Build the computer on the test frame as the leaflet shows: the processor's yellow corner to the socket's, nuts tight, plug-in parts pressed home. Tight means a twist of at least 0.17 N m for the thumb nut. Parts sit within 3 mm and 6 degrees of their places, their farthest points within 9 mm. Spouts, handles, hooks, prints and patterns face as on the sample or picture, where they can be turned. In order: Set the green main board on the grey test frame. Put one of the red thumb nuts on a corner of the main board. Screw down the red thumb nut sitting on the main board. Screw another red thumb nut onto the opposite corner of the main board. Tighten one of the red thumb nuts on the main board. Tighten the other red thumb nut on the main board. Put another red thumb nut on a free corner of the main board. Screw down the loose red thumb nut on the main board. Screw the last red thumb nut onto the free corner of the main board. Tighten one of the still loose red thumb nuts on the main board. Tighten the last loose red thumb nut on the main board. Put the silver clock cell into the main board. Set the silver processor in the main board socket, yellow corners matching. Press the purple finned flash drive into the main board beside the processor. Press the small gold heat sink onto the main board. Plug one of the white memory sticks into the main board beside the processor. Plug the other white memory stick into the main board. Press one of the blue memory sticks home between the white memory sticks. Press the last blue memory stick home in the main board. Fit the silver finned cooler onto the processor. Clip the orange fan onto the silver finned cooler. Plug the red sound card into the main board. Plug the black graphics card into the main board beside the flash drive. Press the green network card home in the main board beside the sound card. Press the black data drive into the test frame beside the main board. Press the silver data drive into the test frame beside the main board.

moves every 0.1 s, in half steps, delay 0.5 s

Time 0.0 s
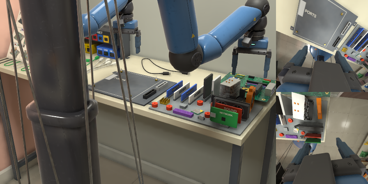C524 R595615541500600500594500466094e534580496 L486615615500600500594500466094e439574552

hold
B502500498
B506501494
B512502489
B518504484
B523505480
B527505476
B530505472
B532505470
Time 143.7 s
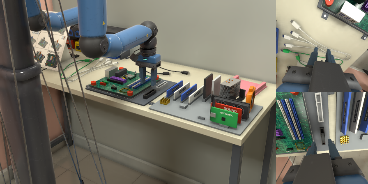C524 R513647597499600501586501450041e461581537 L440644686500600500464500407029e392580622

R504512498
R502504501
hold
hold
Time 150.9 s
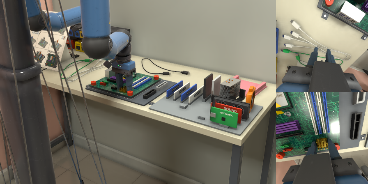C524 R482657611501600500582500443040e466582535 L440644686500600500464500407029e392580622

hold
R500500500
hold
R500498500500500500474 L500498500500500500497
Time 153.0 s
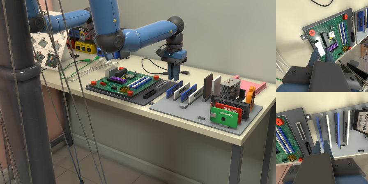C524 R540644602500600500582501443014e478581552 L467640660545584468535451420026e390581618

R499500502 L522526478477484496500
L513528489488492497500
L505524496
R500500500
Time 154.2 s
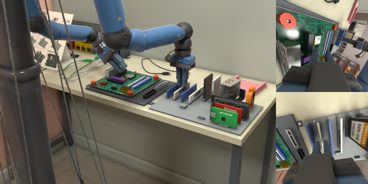C524 R544649602500600500582500443014e481581554 L481647647564562455550421464026e392580620

R498502499
hold
hold
R500500500500500500485
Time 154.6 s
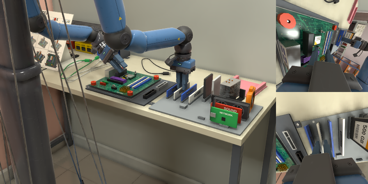C524 R545654602500600500582500443014e482580555 L481647647564562455551421464026e392580619

hold
hold
hold
R500498500
R500488500
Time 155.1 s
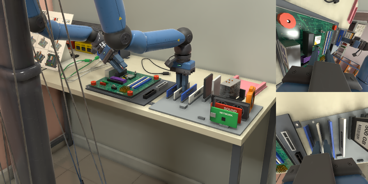C524 R544655602500600500582500443014e482580555 L481647647564562455551421464026e392580619

R500474500
R500460500
R500450500
R500456500
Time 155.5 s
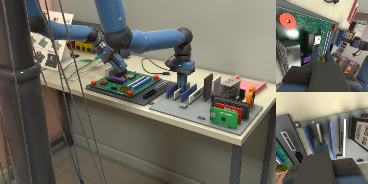C524 R544655602500600500582500443004e482580555 L481647647564562455551421464026e392580619

R498472499
R500486500
R500494500
hold
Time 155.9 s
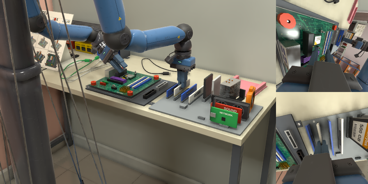C524 R545648602500600500582500443004e481581554 L481647647564562455551421464026e392580619

hold
R496486502
R489476507
R468480519
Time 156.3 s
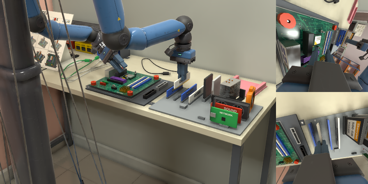C524 R544643602500600500582500443004e481581554 L481647647564562455551421464026e392580619

R446492534
R423502550
R409506558
R403506560501500503500
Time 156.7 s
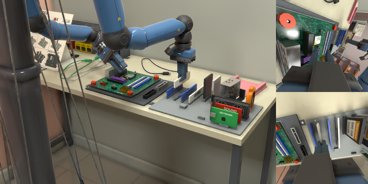C524 R544640602500600500582500443004e480581554 L481647647564562455551422464026e392580619

R402508561
R404508562
R407508562
R415510555
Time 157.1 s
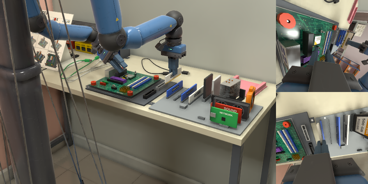C524 R530639611501600500582499443004e475581552 L481647647564562455551422464026e392580619

R430516545
R455528530
R478534515 L500500500
R493524505
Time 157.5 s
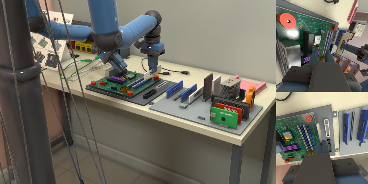C524 R509641625500600499582500443004e472581554 L481647647564562455551422464026e392580619

R497512501
hold
R500500500
hold
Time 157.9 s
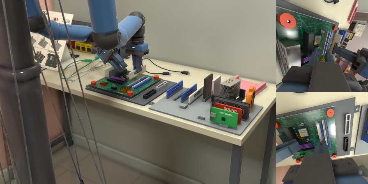C524 R496646633500600499582500443004e472581557 L481647647564562455551421464026e392580620

hold
hold
R500502500497500501500
R500506500496500502500
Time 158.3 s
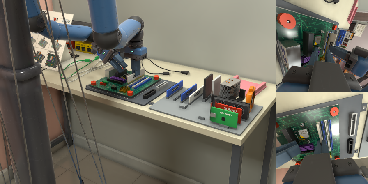C524 R495649633499600500582500443004e472581558 L481647647564562455551422464026e392580620

R500506500495500504500
R500506500
R502506501497500501500
R502506501
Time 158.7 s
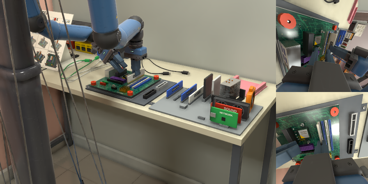C524 R495649633499600499582500443004e472581558 L481647647564562455551421464026e392580620

R502504504
R506504506
R504508505503500499500
R504512505505500496500
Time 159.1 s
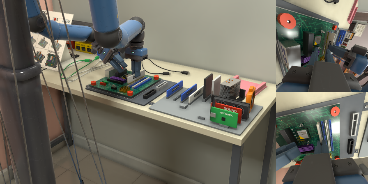C524 R495651634497600496582500442004e473580560 L481647647564562455551421464026e392580620

R503514502505500496500
R501520498506500497500
R499528497
R499534495
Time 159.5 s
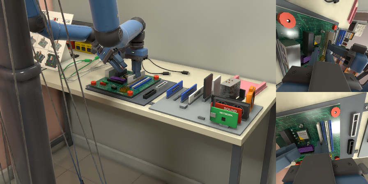C524 R495651634497600497582500443004e473580561 L480647647564562455550421464026e392580620

R499532495
R499530495
R499516497 L504502505499500502500
R501504498
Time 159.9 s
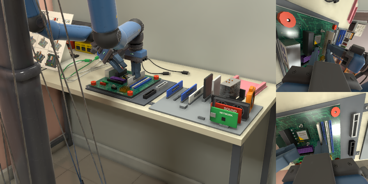C524 R495652634500600501582500443004e472581558 L480647646564562455550421464026e392580620

R501500498
hold
hold
R500500500
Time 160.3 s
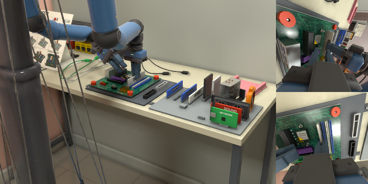C524 R495652634500600501582500443004e472581558 L480647647564562455551422464026e392580620

R500500500498500499510 L500500500
hold
hold
hold
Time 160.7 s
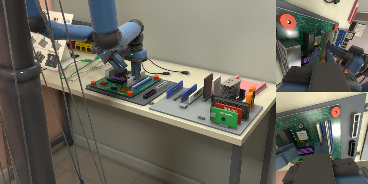C524 R495652634500600501582500443004e472581558 L481647647564562455551422464026e392580620

hold
hold
R498498499
R498482499
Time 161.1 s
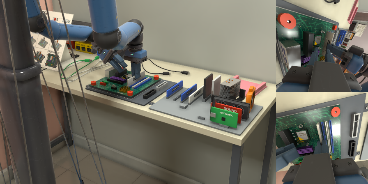C524 R495652634501600500582500443013e472581558 L481647647564562455551422464026e392580620

R504466498
R519454488
R538452474
R567470456
R592492440
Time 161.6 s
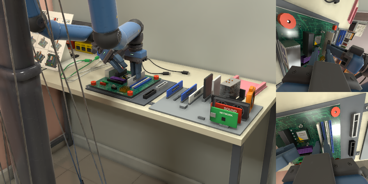C524 R495651633500600500582500443014e472581558 L481647647564562455551422464026e392580620

R603502433
R607504430
R607502430
R606502432
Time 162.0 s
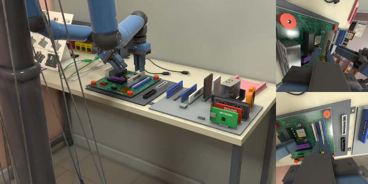C524 R504642628500600500582500443014e472581554 L481647647564562455551422464026e392580620

R608502433
R607502430
R600504435498498499500
R586508446
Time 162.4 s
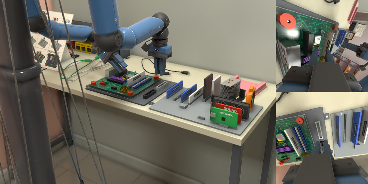C524 R527642612500600501582501443014e475581552 L481647647564562455551422464026e392580620

R560522463
R533534480
R512528491
R502514497
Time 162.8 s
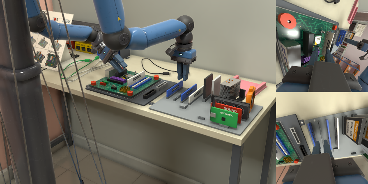C524 R550643598499600500582501443014e483580554 L481647647564562455551422464026e392580620

R500504500
hold
hold
hold
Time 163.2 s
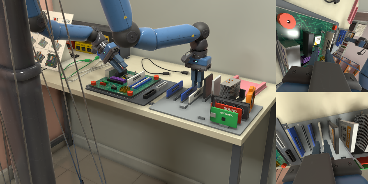C524 R559649592499600500582500443014e489579555 L481647647564562455551422464026e392580620

hold
R499514502
R497526501501502498500
R497524501
R500520500
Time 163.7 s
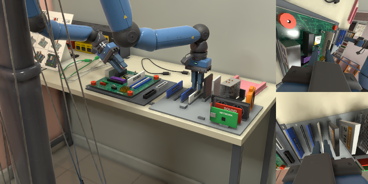C524 R559649592500600500582500443014e489579555 L481647647564562455551422464026e392580620

hold
R500502500
hold
hold
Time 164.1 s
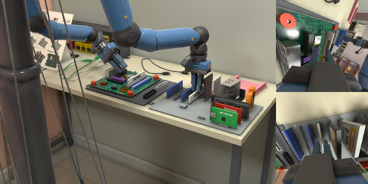C524 R559653592501600500582500443014e489579555 L481647647564562455551422464026e392580620

R498500499500500500485
hold
hold
hold
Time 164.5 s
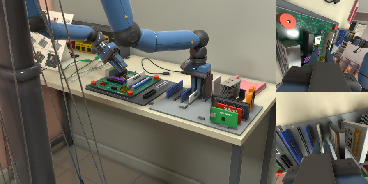C524 R559655592501600500582500443014e490579556 L481647647564562455551422464026e392580620

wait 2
R500496500
R500486500
R500476500
R500462500
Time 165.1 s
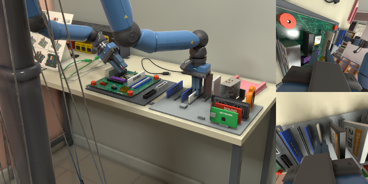C524 R559655592501600500582500443004e489579556 L481647647564562455551422464026e392580620

R498450499
R498456499
R498472499
R500486500
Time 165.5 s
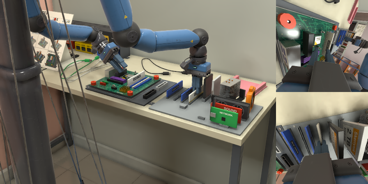C524 R559652592501600500582500443004e489579555 L481647647564562455551422464026e392580620

hold
R502498501
R500498500
hold
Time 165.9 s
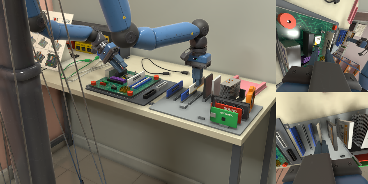C524 R559643592501600500582500443004e488579555 L481647647564562455551422464026e392580620

hold
R497486501
R493472505
R474472517
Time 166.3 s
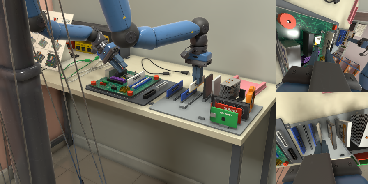C524 R559643592501600500582500443004e488579555 L481647647564562455551422464026e392580620

R450480531
R427494546
R412504558
R407510562501500503500
R406510563
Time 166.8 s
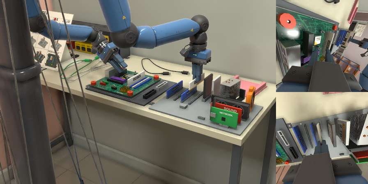C524 R557639593501600500582500443004e486580554 L481647647564562455551422464026e392580620

R406510563
R406510563
R404510562
R405512561
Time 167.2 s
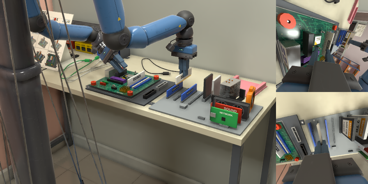C524 R540638604501600500582499443004e478581553 L481647647564562455551422464026e392580620

R415514555
R431518548
R457528531
R479534516
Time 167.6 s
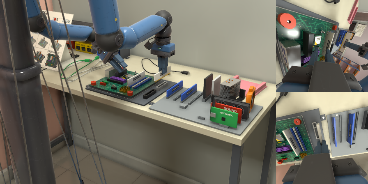C524 R517641620500600500582500443004e473581553 L481647647564562455551422464026e392580620

R493524505
R499512502
R500504500
hold
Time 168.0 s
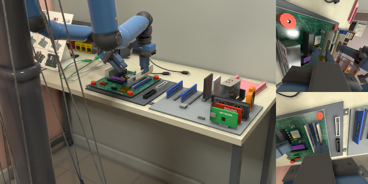C524 R502644629500600500582500443004e472581555 L481647647564562455551422464026e392580620

hold
hold
hold
R499502497497500501500
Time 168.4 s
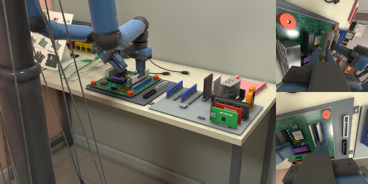C524 R501649630500600500582500442004e472581556 L481647647564562455551422464026e392580620

R499506497494500503500
R500506500494500503500
R500504500496500502500
R498506499
R500508500499500502500
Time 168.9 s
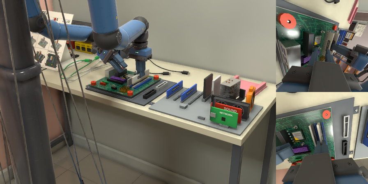C524 R500649630500600499582500443004e472581556 L481647647564562455551422464026e392580620

R502504504
R505504507
R505506507501500498500
R502508504505500496500
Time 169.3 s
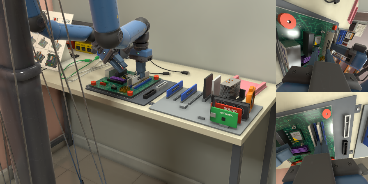C524 R500651630498600496582500443004e473581558 L481647647564562455551422464026e392580620

R502512501507500495500
R501516498506500497500
R499524497504500498500
R499532495
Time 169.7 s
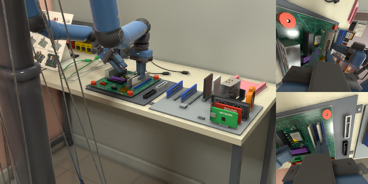C524 R501652631497600496582500443004e474580560 L481647647564562455551422464026e392580620

R499532495
R499530495
R498518496
R499504497
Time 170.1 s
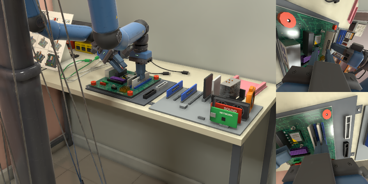C524 R500653630501600501582500443004e472581557 L480647646564562455551422464026e392580620

R498502499
R498500499
hold
hold
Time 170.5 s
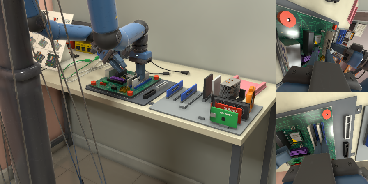C524 R500653630501600501582500443004e472581557 L480647647564562455551422464026e392580620

R498500499499500502510
hold
hold
hold
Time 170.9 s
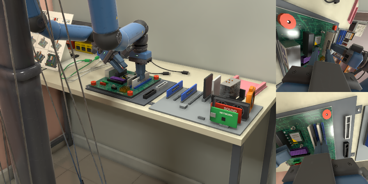C524 R500653630501600501582500443004e472581556 L481647647564562455551422464026e392580620

hold
R500500500
R502498501
R502484501
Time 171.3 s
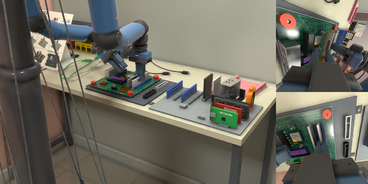C524 R500653630501600501582500443004e472581556 L481647647564562455551422464026e392580620

R503466499
R513454489
R531452479
R560470460
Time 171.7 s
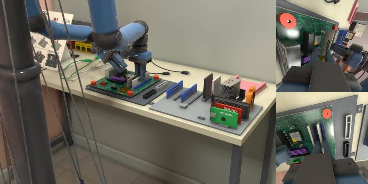C524 R500653630500600500582500443014e472581556 L481647647564562455551422464026e392580620

R587490444
R600502438
R601504436
R594506441
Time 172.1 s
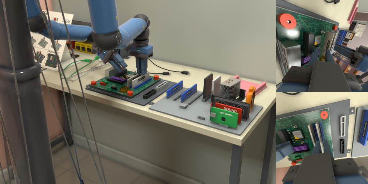C524 R504643628500600500582500443014e472581554 L481647647564562455551422464026e392580620

R579510451
R552524465
R529534482
R513526494
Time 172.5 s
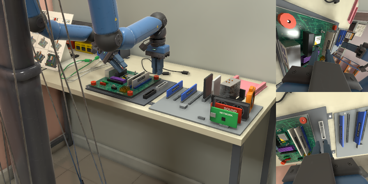C524 R525642615499600501582501443014e475581553 L481647647564562455551422464026e392580620

R503514499
hold
hold
hold
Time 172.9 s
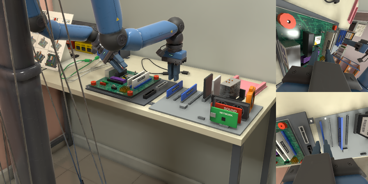C524 R537647607499600500582501443014e478581554 L481647647564562455551422464026e392580620

hold
hold
R500508500
R500516500498500499500
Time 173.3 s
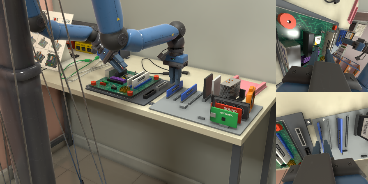C524 R537649607500600500582500443014e478581554 L481647647564562455551422464026e392580620

R500516500
R499512502
R500506500
R500502500
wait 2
